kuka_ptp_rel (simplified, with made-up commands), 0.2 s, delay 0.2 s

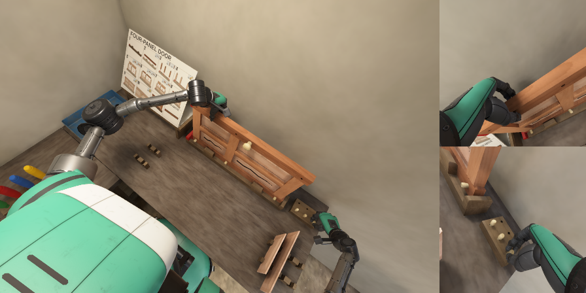R joints 56 57 -61 48 114 -47 -61, 578 -483 49, 7 2 -100, 87 49 7, 3, tips 15 37 123, 24 53 125, 6 56 125, -10 43 56, -22 41 51. L joints 85 38 -63 95 55 -88 49, 582 131 330, 1 0 -100, -100 1 -1, 26, tips 12 -24 127, 23 -65 124, 6 -65 123, -10 -40 61, -21 -40 55. Torso joints 306. Base. Camera 139 -117 964, 45 21 -87, 59 -80 12

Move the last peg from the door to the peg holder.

R: PTP_REL {A1 0.04, A2 0.15, A3 -0.01, A4 0.25, A5 -0.09, A6 -0.02, A7 0.20}
R: GRIP(5.1)
R: SET_thumb({thumb_x 0.1, thumb_y -5.1, thumb_z 1.1})
R: SET_index({index_x 0.0, index_y 2.1, index_z 0.1})
R: SET_middle({middle_x 0.0, middle_y 4.1, middle_z 1.0})
L: GRIP(10.7)
